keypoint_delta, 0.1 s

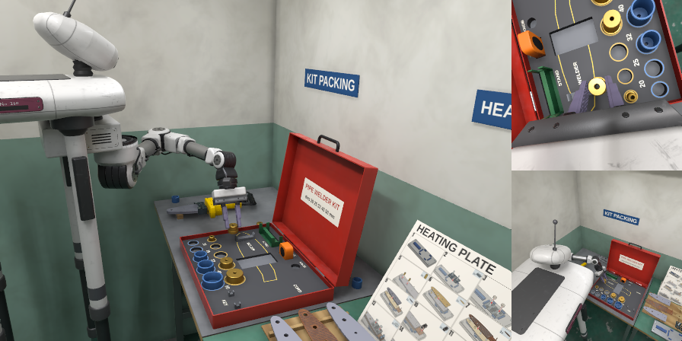R -71 580 1222, 15 87 -47, -96 1 -29, 30. Base. Camera 676, 0 30 95, 100 -1 0

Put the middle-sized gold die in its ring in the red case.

R484503450459500486515500508 B500500500
